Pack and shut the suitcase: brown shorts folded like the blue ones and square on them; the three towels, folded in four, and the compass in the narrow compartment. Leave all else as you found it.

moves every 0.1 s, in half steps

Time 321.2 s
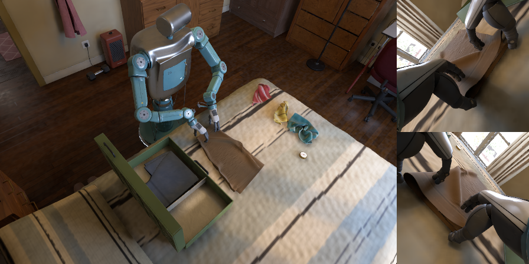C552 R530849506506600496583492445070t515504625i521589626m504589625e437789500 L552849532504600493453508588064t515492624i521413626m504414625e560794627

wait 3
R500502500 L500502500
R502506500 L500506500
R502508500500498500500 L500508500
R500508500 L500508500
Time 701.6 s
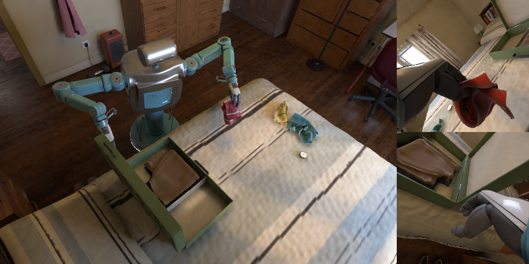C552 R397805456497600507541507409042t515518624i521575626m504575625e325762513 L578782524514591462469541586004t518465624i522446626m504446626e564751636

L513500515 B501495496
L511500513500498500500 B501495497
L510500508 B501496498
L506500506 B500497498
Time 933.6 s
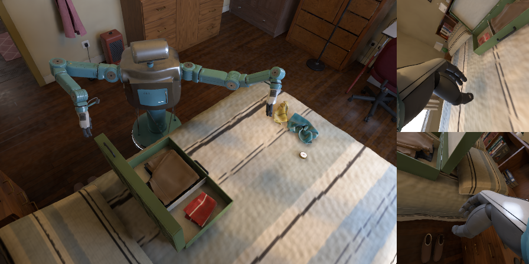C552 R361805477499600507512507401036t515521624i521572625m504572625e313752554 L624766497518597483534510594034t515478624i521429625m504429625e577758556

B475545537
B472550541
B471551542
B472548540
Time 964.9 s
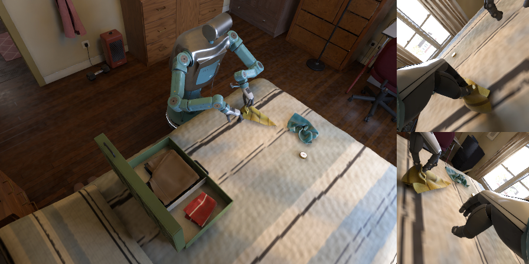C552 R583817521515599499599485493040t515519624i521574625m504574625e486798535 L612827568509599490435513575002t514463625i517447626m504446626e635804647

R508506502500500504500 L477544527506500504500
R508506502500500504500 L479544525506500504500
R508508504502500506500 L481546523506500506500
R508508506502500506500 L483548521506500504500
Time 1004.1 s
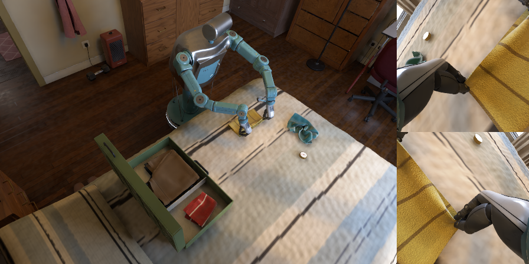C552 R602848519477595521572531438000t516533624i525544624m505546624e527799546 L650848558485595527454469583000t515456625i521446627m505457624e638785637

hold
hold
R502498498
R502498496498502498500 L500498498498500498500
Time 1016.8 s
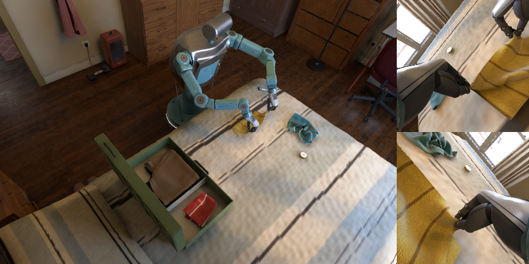C552 R617840521498600501579503438000t515534625i523548625m505548626e527801548 L654828561496600506452493587000t514460625i521449626m504457623e649778653

R488484505 L494494506
R480476509502502502500 L492490510
R475472511 L487488511
R473468513502502502500 L487486511
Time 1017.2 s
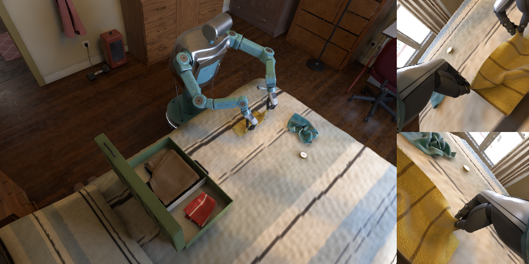C552 R614836522497600502578504437000t515534625i523548625m505548626e525801546 L652826563496600506452493587000t514460625i521449626m504457623e650778654

R473468513502504502500 L487486511
R473466513502504502500 L487486511500502500500
R473466513502502502500 L487486511
R473466513502502502500 L487486511
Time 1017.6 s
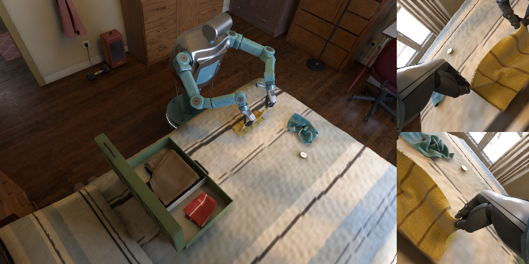C552 R607828526496600503576505436000t515534625i523548625m505548626e521801544 L649823565496600506452493588000t514460625i521449626m504457623e651777656

R475468513502502502500 L487488511
R473468513502504502500 L487488511
R473468515e487488489 L485488513
R469476518 L477488519
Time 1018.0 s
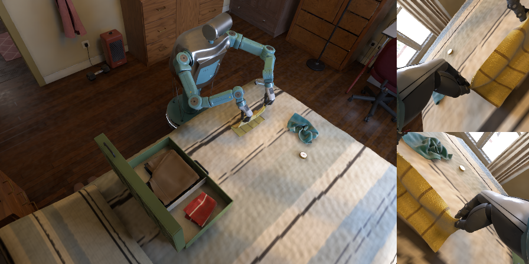C552 R602821529495600504575506434000t515534625i523548625m505548626e518799542 L647820568496600506452493588000t514460625i521449626m504457623e652775658

R465486522 L471490525
R465492524 L469492528500500500500
R465492524 L469492528
R465492526500500500500 L469492528500500500500
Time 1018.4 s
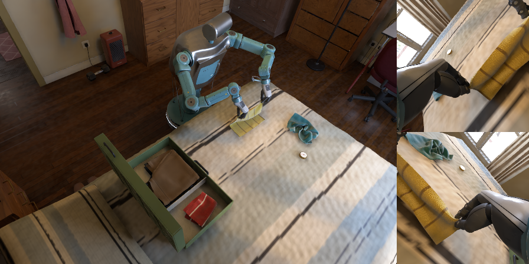C552 R594818534496600504575506434000t515534625i523548625m505548626e513801541 L640818574497600505452494588000t514460625i521449626m504457623e653775662

R465492524 L469492528e505492516
R465492524 L469492528500500498500e505490516
R465496526500500500500 L471496529
R467506526 L473506529500500500500
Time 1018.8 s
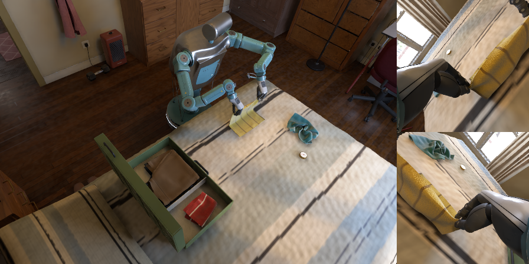C552 R587817539496600504575505434000t515534625i523548625m505548626e507803540 L633817580498600505452495588000t514460625i521449626m504457623e654774665

R471516527 L472516531
R473522527 L475520529
R473522527 L475522529
R471520527 L475522529
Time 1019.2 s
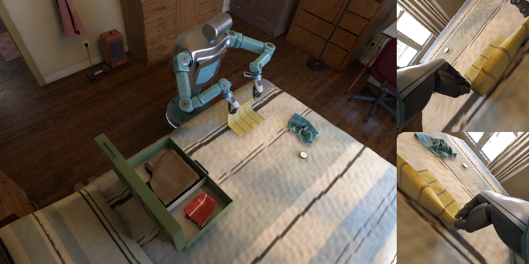C552 R581821545496600504575505434000t515534625i524549625m505548626e502807542 L628820586498600504452495588000t514460625i521449626m504457623e654776669

R473520527 L474522531
R473522527 L475522529
R473524527 L475524529
R475526527 L477526527e502508510
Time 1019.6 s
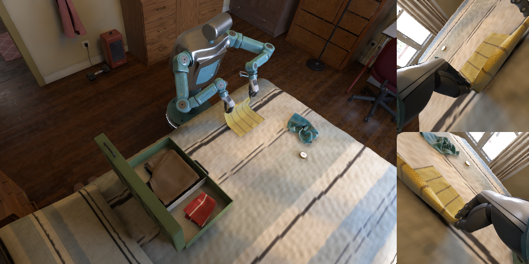C552 R575825551496600504575505434000t515534625i524549625m505548626e497810543 L622825592497600505452495588000t514460625i521449626m504457623e654779671

R477528525 L479528527
R477530523e476510505 L479530525
R479528523 L479530525
R481524521 L483524521
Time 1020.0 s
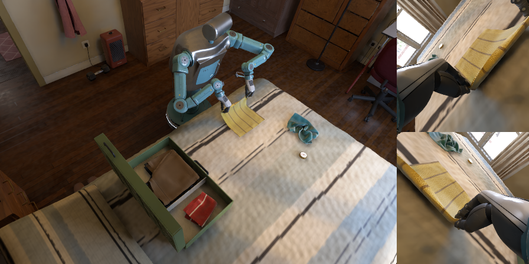C552 R570831556496600504575505434000t515534625i524549625m505548626e492813545 L617831597497600505452495588000t514460625i521449626m504457623e654782674

R485518515 L487518515
R492510508 L494510510
R498504502
hold
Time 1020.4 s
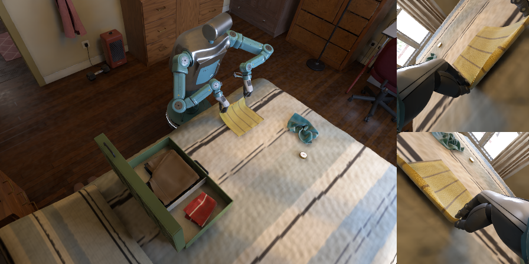C552 R568834558496600504575505434000t515534625i524549625m505548626e490815546 L615834600497600505452495588000t514460625i521449626m504458623e654784674

hold
R504492492 L506494492
R511484487 L513486485
R517476479502500502500 L519478477502500500500
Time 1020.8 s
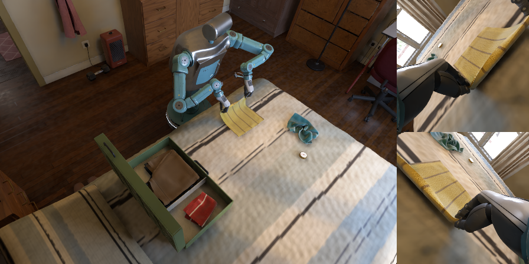C552 R570832557496600504575506434000t515534625i524549625m505548626e492814545 L617832598497600505452494588000t514460625i521449626m504458623e654783674

R521472475 L521472473
R523472471502498502500 L524472467502498502500
R526476469502498502500 L526476465504498502500
R528482465502500502500 L528482463504500502500
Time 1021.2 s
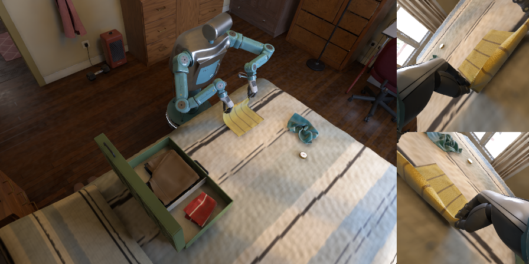C552 R574827552494600505575508435000t515534625i524549625m505548626e497811543 L621827592496600507451492587000t514460625i521449626m504458623e654780670

R530486463502500504500 L530488463504500502500e499484480
R530488465504500504500 L530490463504500502500
R530490465504500502500 L530490463504500500500
R528496465502500502500 L530494463504500500500
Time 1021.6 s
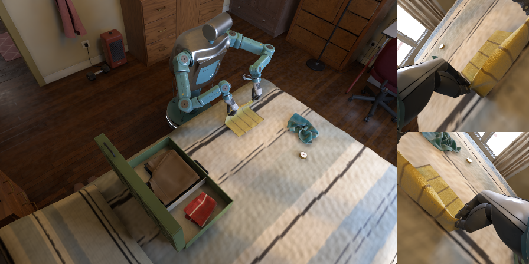C552 R580825544491599508575512435000t515534625i524548625m505548626e502807542 L628825583495599511452488587000t514460625i521449626m504458623e654778665

R528502465502500502500 L530500463502500502500
R528508465502500502500 L530508465502500502500
R528512465502500502500 L530514467
R528514467 L530516465502500500500
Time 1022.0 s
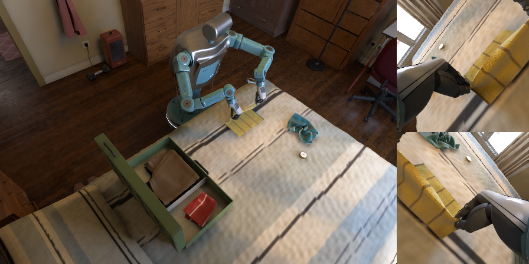C552 R586827537489599510574515435000t515534625i524548625m505548626e506805541 L634827576493599512452486587000t514460625i521449626m504458623e652778661

R528514469502500502500 L530516465502500500500
R526516467 L528516467502500500500
R526520469 L528520469502500500500e491500478
R523526471500500500500 L525526471
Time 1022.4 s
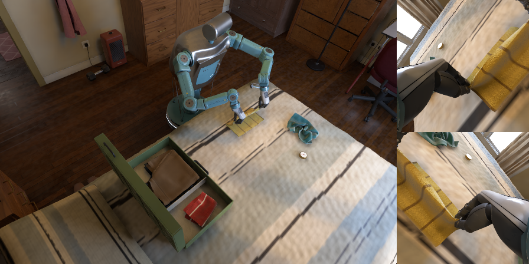C552 R592830530488599511574516435000t515534625i524548625m505548626e510804542 L640830569492599515452484586000t514460625i521449626m504458623e650779655

R523530473 L523528473500500500500
R521532475500500502500 L523532475
R521534475 L523534475500500500500
R521534477500500500500 L521536475502500500500
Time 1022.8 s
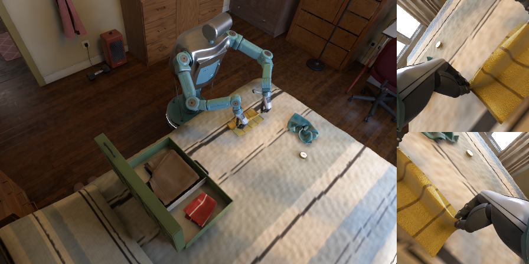C552 R596837525486598511574518435000t515534625i524548625m505548626e514804543 L645837564492598515452483586000t514460625i521449626m504458623e647781651

R519534477 L521536477
R515536479 L517536479
R513540483 L515538483
R511536487 L513534489
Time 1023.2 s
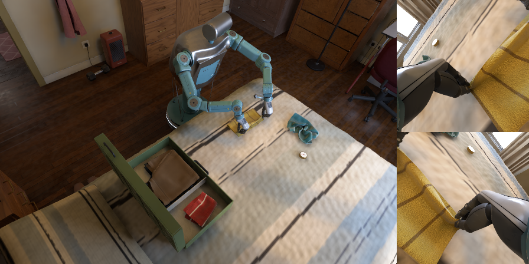C552 R600845521487598512574518435000t515534625i524548625m505548626e517805545 L648845559491598516452482586000t514460625i521449626m504457623e644785646

R508526490 L510526491
R504514496 L506514496
hold
hold
hold
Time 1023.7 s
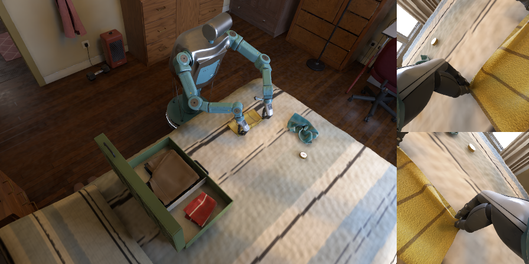C552 R600848520487598511574517435000t515534625i524548625m505548626e518806546 L649847558492598516452482586000t514460625i521449626m504457623e643786645

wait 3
Lt500504499i500496501m500495500
Lt500505500
Lt500506500
Lt499509500i500496501m500495500
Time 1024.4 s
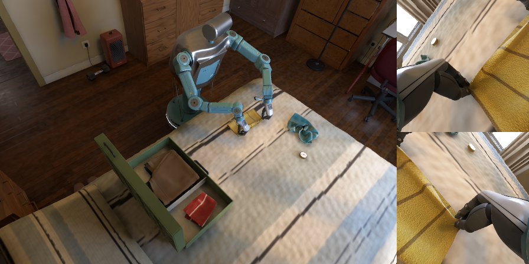C552 R600848520487599511574517435000t515534625i524548625m505548626e518806546 L649847558492598516452482586000t514465625i521447626m504453622e643786645

Lt499509500i500496501m500495500
Lt498510500i500496501m500495500
Lt498511500i500496501m500495500
Lt498510500i500496501m500495500
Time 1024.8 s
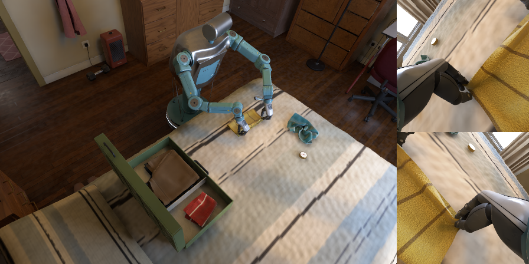C552 R600848520487599511574517435000t515534625i523548625m505548626e518806546 L649848559492598516452482586017t512477625i521442628m504448622e643786645

Li500496501m500494501
Li500496501m500494502
Lt500501500i500496501m500493502
Lt500499500i500496501m500493502
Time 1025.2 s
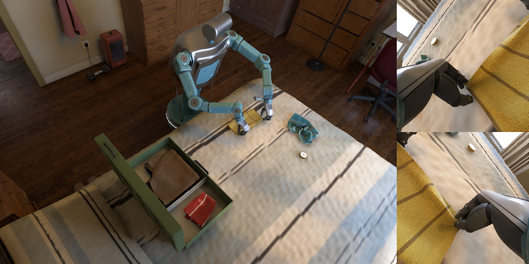C552 R600848520487599511574517435000t515534625i523548625m505548626e518806546 L649847559492598516452482586028t511482625i521437629m504440624e643786645

Li500496501m500494501
Li500496501m500494501
Li500496501m500494501
Ri496488494 Li501496501m500493501
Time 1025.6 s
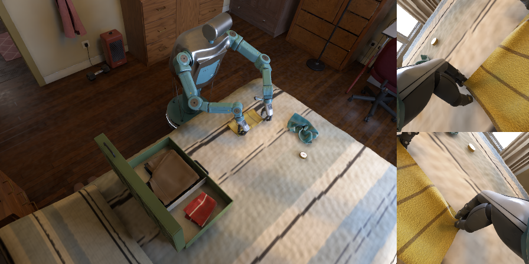C552 R600848520487599511574517435000t515534625i523548625m505548626e518806546 L649847559492598516452482586033t511481625i521432629m504433625e643786645

R502498500t501513495i497495497m499501498 L500498498498500500500i501496500m500493500
R502496498500498498500t501497499i499511501m499511500 L500496498496500500500i500498500m500493500
R502494498498498498500t501486500i500519501m499522502 L502496500496500498500i500496500m500493500
R502494498498500498500t501483500i500522500m500518500 L502496500496500498500i500495501m500492501
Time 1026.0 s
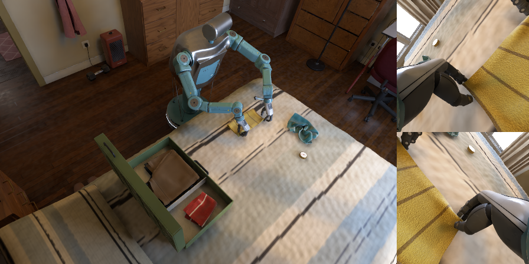C552 R601847520488599510575516436020t515528624i521562626m504564627e518805546 L649847558493599513452485586038t511481625i522432629m504424625e643786645

R502494498498500496500i499517499m500513499 L502494500m500492500
R502494498498500496500t500495500i500509499m500508499 L502492500496500500500m500493500
R500494496498500498500i500503500m500505500 L502490500i500503500m500493500
R500492498498500498500 L502492500498500498500i500506500m500494500
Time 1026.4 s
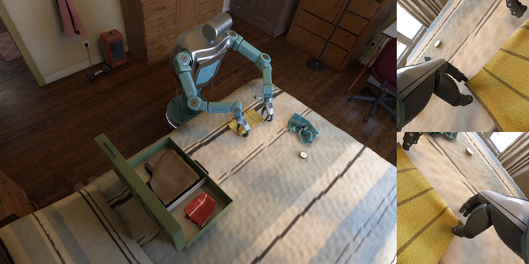C552 R601846519490599509575514435040t515519624i521574625m504574625e517806545 L650845558493599511452487587044t511481625i522428629m504416626e644786647

R498488496498500498500 L502490500498500498500i500504500
R498490496498500498500 L502490500498500498500i500499500
R500490496498500498500 L502490500498500498500i500496500
R500490498498500498500 L502492500498500500500i500496501
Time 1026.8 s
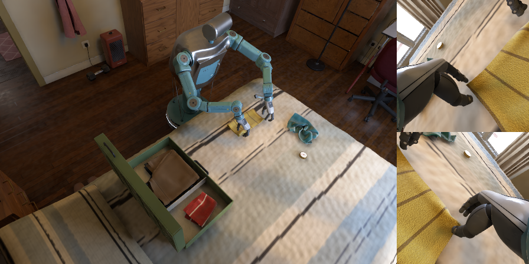C552 R601843518492599508575511435040t515519624i521574625m504574625e516805545 L650843558495599510452489587044t511481625i522432629m504412626e645785647

Re496492494 L502494502498500500500
hold
L500500500i500504500
Li500507499
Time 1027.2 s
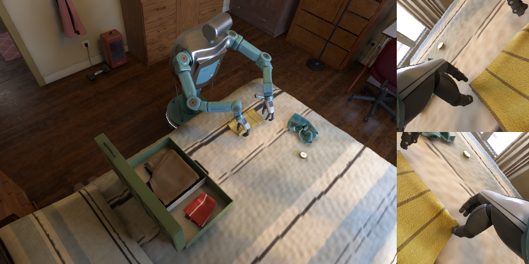C552 R601843518492599507575511435040t515519624i521574625m504574625e516804544 L651843558495599509452490587045t511481625i522430629m504412626e645785648

L500500500t504500500i499499497m500513500
R502506496498500498500 L502494504t504506500i499487497m500507500
R502516494496500496500 L504486508t503507500
R502526490492500494500 L504478510498500498500i500490499e513484515
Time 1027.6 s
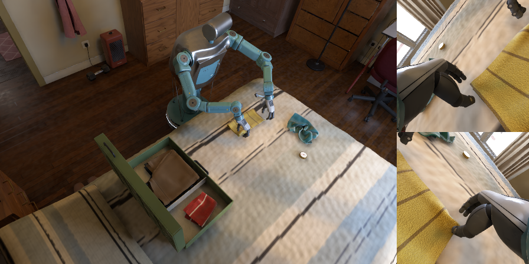C552 R601845517494600506575508435040t515519624i521574625m504574625e515805544 L651841559495600509452490587051t515486625i521421626m504419626e646785649

R505528486492500494500 L505474514
R511522483494500494500 L507474518498500500500i500499499
R517510479 L509474522
R519504479498502498500 L511474525498500500500
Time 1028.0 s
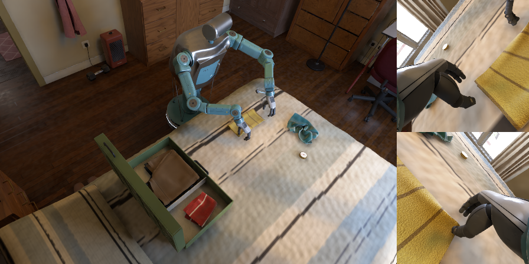C552 R604848514497600502576503435040t515519624i521574625m504574625e516807545 L652836563496600507452492587054t515488625i521419625m504419626e649782654

R519502477 L513476527498498498500
R519502477498500498500 L511476527
R519498477 L509476526500498500500
R515492485498498498500 L509478528500498500500
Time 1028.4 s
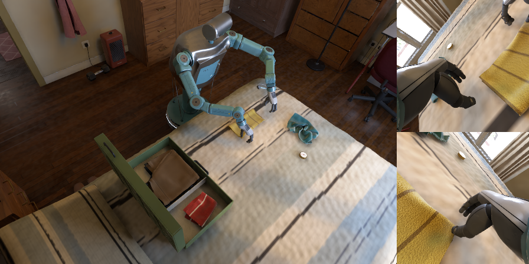C552 R608848509498600501575502434040t515519625i521574625m504574625e521804546 L655830569497600506451493587054t515488625i521419625m504419626e652780660

R510486493500496500500 L509482530
R506482496 L509482530498498500500
R506482496500498500500 L509482530
R504486498500496500500 L509486526
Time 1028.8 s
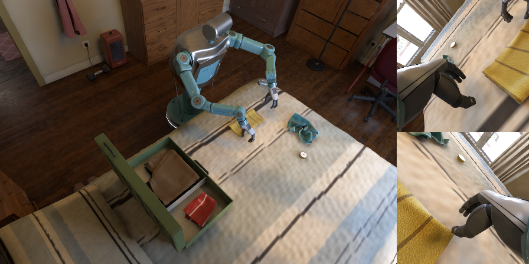C552 R610845508498600501577502436040t515519625i521574625m504574625e523802546 L656827575497600505449494586054t515488625i521419625m504419626e654778666

R504488498 L505490518
R502494498 L502494510500500500500
hold
R500500500
hold
R500500502t500498500i500502500m500502500
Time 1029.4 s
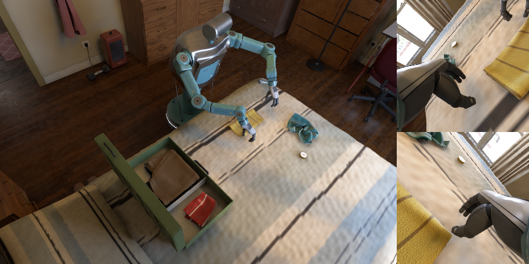C552 R610844507498600501578502437040t515519625i521574625m504574625e523801545 L657825577497600505449494586054t515488625i521419625m504419626e654777669

R504496510498494500500 L500500504
R505490518498486502500 L502498510500498498500
R509484528498478502500 L501498516
R512480537498472502500 L501496520500498500500
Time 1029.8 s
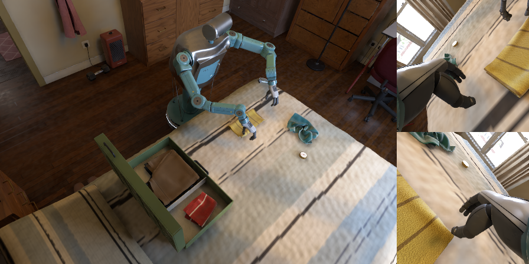C552 R611842511498600500583502444044t515518624i521576625m504576625e523801545 L657825579498600505449495586054t515488625i521419625m504419626e655777671

R514480541498470504500 L503496520
R514480543498468504500 L503496520498498500500
R514480543500468504500 L501498522
R514478541500470502500 L501496522500498500500e503490522
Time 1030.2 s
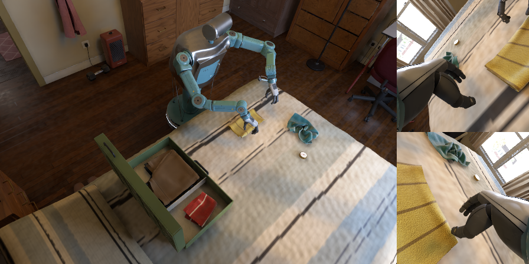C552 R614838519495600497592503462044t515518624i521576625m504576625e524800545 L658824583498600504448496585054t515488625i521419625m504419626e655777676

R514478541498470502500 L501496522500498500500
R512480541498470504500 L501496520
R512480541498470504500 L503496522500498500500
R514480541498470502500 L501496520
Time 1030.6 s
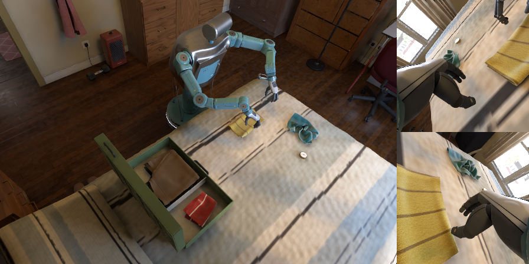C552 R617833528494600494599505486044t515517624i521576625m504576625e526797545 L658823588498600503447496584054t515488625i521419625m504419626e656776680

R514484543498470502500 L501496520500498500500
R516488543498470502500 L501494520
R520498543498470502500 L501494522
R524506547498470500500 L499492520
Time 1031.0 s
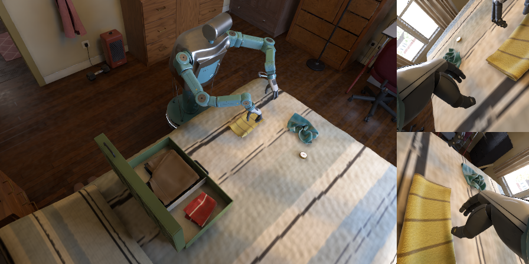C552 R620831537494599491599506508044t515517624i521576625m504576625e530796547 L658822593498600503446496584054t515488625i521419625m504419626e656775685

R526510547498470498500 L499492520
R526510547498470498500 L499492520
R524510547498470500500 L497492520
R524510547496468500500 L499492520
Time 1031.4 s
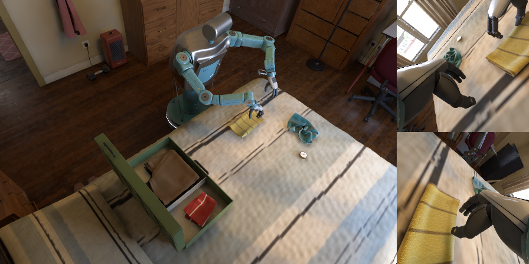C552 R626833547497599488595506530044t515517624i521576625m504576625e535796551 L658820597498600503446496584054t515488625i521419625m504419626e656774689

R526510547496468498500 L499492520
R526510545498470498500 L499492520
R524510547498470500500e529486521 L497492518
R524512547498470500500e529480519 L499492520
